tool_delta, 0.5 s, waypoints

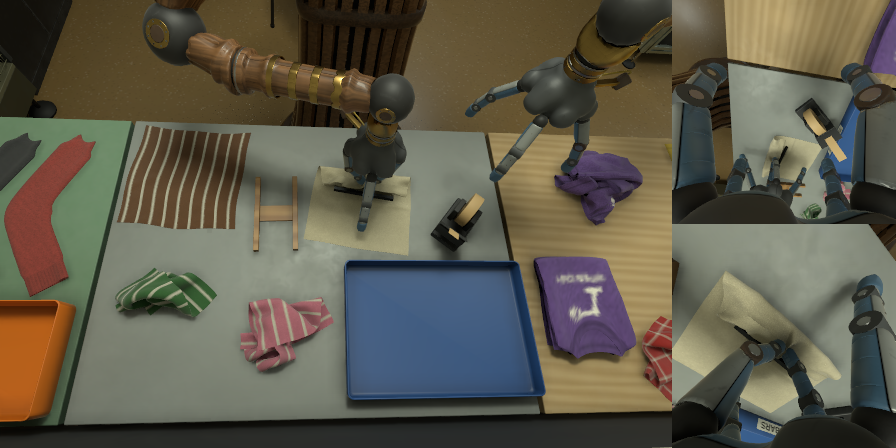R 129 767 430, 0 100 0, 99 0 -13, 0, tips 0 -11 181, 127 0 172, 1 8 181, -127 0 172. L 420 591 442, 0 100 0, 82 0 -57, 195, tips 0 110 179, 110 0 179, 0 -110 179, -110 0 179. Base. Camera 800, 6 93 37, 100 -7 0

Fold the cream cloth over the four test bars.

R504500486500498500500t500516491i502500499m499477486r509500504 L500500500t500500500i500500500m500500500r500500499 B500500500
